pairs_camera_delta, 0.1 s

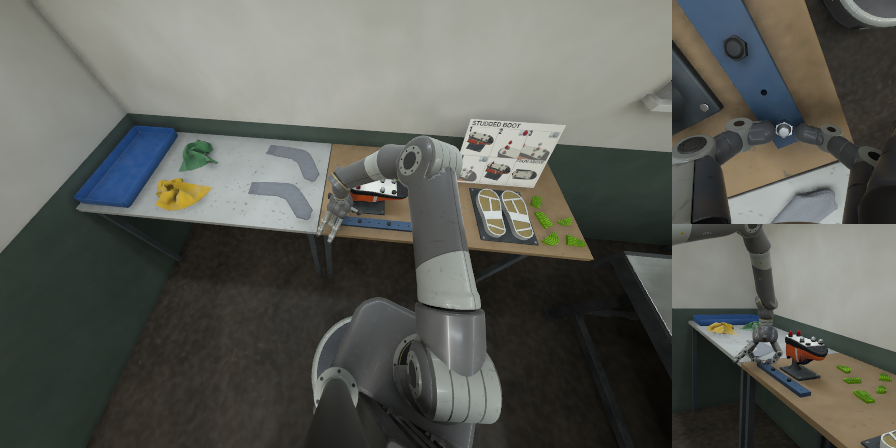R 21 -22 1069, 0 49 87, -59 70 -40, 20, tips 0 -21 157, 30 125 157, 0 22 159, -30 125 157. Camera 934, 0 -50 -87

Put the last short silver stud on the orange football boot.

position x=+0 y=+2 z=+0 rotation rx=-0.2 ry=+0.0 rz=+0.0 grip=-13 thumb thumb_x=+0 thumb_y=+4 thumb_z=-3 index index_x=+0 index_y=-7 index_z=+6 middle middle_x=+0 middle_y=-12 middle_z=-5 ring ring_x=+0 ring_y=-7 ring_z=+6
